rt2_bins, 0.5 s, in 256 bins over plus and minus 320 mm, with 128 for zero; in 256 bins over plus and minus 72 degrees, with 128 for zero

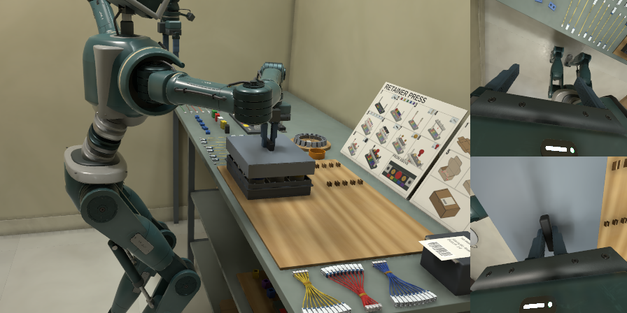R 383 -258 131, 0 0 -100, 99 -16 0, 15. L 240 258 324, 0 0 -100, 0 -100 0, 110. Base. Camera -271 -1431 566, 40 85 -34, 91 -41 4

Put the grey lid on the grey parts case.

0 128 128 115 128 128 128 254 128 128 128 128 128 128 0 128 128 128
